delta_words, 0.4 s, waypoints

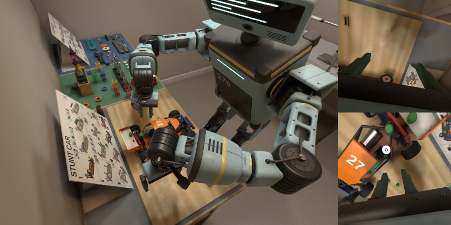R -83 599 539, -1 100 -1, -100 -1 3, 32. L 1 585 237, 0 100 0, -88 0 -48, 110. Base. Camera 742, 3 73 68, 100 -4 0

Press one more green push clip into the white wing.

R right 53 down 86 away 89 cw 1 L right 0 B500500500
